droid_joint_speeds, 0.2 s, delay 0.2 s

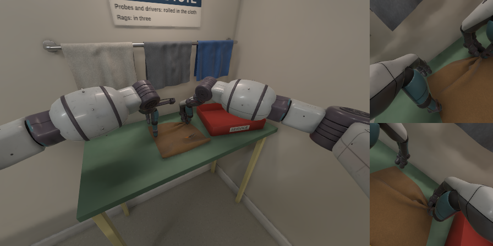R joints 114 49 -76 91 65 -59 27, 902 -232 19, 2 1 -100, 95 30 2, 0, tips 22 50 151, 30 69 153, 6 69 153. L joints 119 23 -83 92 47 -82 72, 874 -41 36, 3 0 -100, -100 -6 -3, 98, tips 21 2 153, 30 -117 154, 6 -117 154. Torso joints 269. Base. Head -17 33. Camera 266 -26 438, 80 -25 -54, -29 -96 0

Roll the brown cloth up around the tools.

[0.00, 0.00, 0.00, 0.00, 0.00, 0.00, 0.00, 1.00, 0.000, 0.000, 0.000, 0.000, 0.000, 0.000, 0.000, 0.000, 0.000, 0.00, 0.00, 0.00, 0.02, 0.00, -0.02, 0.02, 0.17, 0.000, 0.000, 0.000, 0.000, 0.000, 0.000, 0.000, 0.000, 0.000, 0.000, 0.000, 0.000, 0.00, 0.00, 0.00]
